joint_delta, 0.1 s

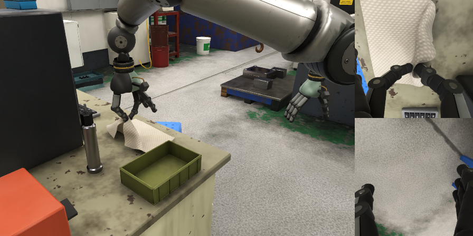R joints 102 7 -111 96 -70 10 88, 485 11 707, 0 0 -100, 0 100 0, 126, tips 0 -75 145, 23 74 147, 0 74 147, -23 74 147. L joints 1 113 -23 86 -69 24 37, 356 683 787, 0 0 -100, -65 76 0, 1, tips 0 10 145, 23 -89 140, 0 -9 146, -23 -92 138. Torso joints 529. Camera -414 580 1145, 90 -6 -43, -7 -100 0

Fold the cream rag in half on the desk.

L500500500500500500500499t500498499i500495496m500501500r500498499
